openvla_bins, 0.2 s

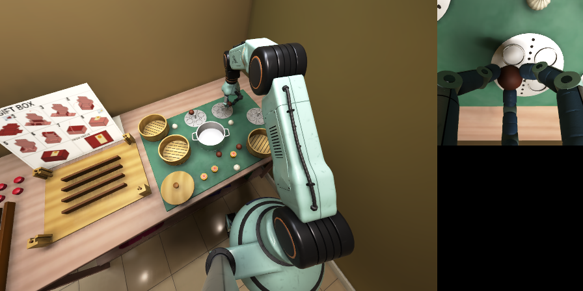R 63 -246 846, 0 48 88, -100 -2 1, 26, tips 0 -21 146, 18 10 146, -18 10 146. Base. Camera 705, 0 -49 -87

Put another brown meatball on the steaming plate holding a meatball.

92 137 119 128 128 128 20 128 128 128 127 127 128 128 128 128 128 128 128
